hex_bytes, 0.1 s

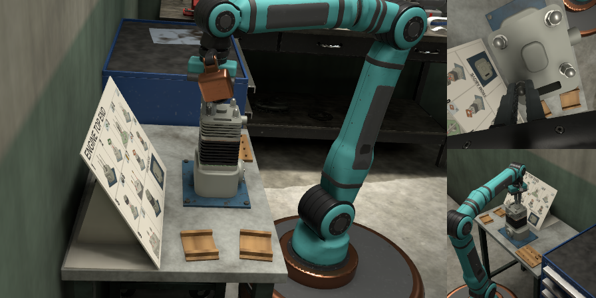R 9 496 1189, 0 100 0, 100 0 -9, 12. Camera 728, 4 45 89, 100 -9 0

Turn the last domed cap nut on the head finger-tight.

800805801800800AA4FFD
